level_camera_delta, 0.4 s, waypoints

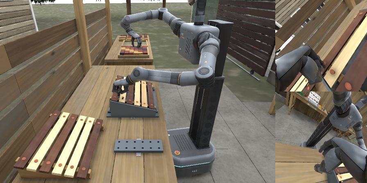R -17 411 1681, 0 100 -1, 87 0 -50, 43, tips 17 17 124, 26 77 125, 6 76 125, -15 77 121. L -129 564 1026, -26 97 -1, 90 23 -36, 0, tips 24 -43 81, 23 -46 123, 6 -44 75, -13 -40 67. Base. Camera 702, 0 47 88, 100 1 0

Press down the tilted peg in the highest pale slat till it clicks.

R500500499t500500500i500500500r500500500 L521496503501501498500t500499499i500498501m500500500r500500500 B500500499
